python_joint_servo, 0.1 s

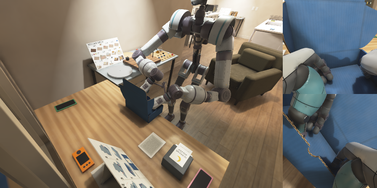R joints 64 29 -67 108 6 -98 51, 669 -89 26, 1 -41 -91, 100 3 0, 81, tips 22 -14 152, 22 120 155, 8 55 93. L joints 39 24 -27 105 31 -57 44, 712 44 30, 5 -54 -84, -100 -2 -5, 41, tips 21 -28 153, 29 -88 155, 6 -89 155. Torso joints 487. Base. Camera 1297 519 751, -58 -54 -62, -70 71 4
right.servo_j([1.120, 0.510, -1.168, 1.883, 0.111, -1.719, 0.889])
right.gripper.move(0.081)
right.move_thumb(0.022, -0.014, 0.152)
right.move_index(0.022, 0.120, 0.155)
right.move_middle(0.008, 0.055, 0.093)
left.servo_j([0.672, 0.423, -0.473, 1.829, 0.548, -0.994, 0.760])
left.gripper.move(0.041)
left.move_thumb(0.021, -0.028, 0.153)
left.move_index(0.029, -0.088, 0.155)
left.move_middle(0.006, -0.089, 0.155)
torso.move(0.487)
base.move(0.000, 0.000, 0.000)

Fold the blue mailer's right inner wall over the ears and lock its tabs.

right.servo_j([1.120, 0.509, -1.160, 1.871, 0.110, -1.725, 0.899])
right.move_index(0.018, 0.119, 0.155)
left.servo_j([0.676, 0.418, -0.478, 1.800, 0.557, -1.015, 0.765])
left.gripper.move(0.042)
left.move_thumb(0.021, -0.027, 0.153)
left.move_middle(0.002, -0.091, 0.158)
torso.move(0.486)
